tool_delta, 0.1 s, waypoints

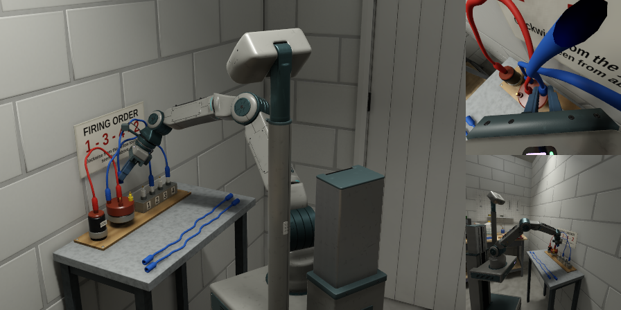R -388 682 1745, -61 77 -16, -21 4 98, 17. Base. Camera 850, -1 33 94, 100 2 0

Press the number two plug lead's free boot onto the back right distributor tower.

R506500508500500500483 B500500500
